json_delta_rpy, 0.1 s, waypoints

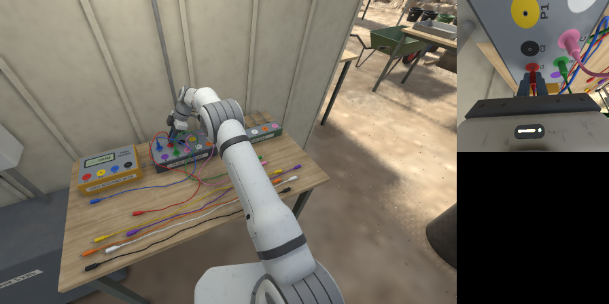R 716 338 95, -15 48 -87, -95 -31 -1, 12. Base. Camera 4 143 732, 69 -7 -72, -9 -100 0

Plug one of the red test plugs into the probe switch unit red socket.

{"arm": {"position": {"x": 0.3, "y": 0.4, "z": -7.6}, "grip": 0.00}, "base": {"forward": 0.1, "left": 0.0, "turn_left": 0.1}}
